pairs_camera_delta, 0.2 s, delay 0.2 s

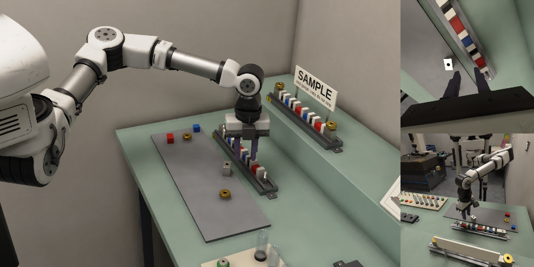R 121 60 1195, 0 85 52, 100 -2 3, 32. Base. Camera 751, 1 -85 -52

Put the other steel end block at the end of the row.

position x=-46 y=+3 z=+23 rotation rx=+0.0 ry=+8.7 rz=+5.8 | base forward=+0 left=+0 turn_left=+0.0
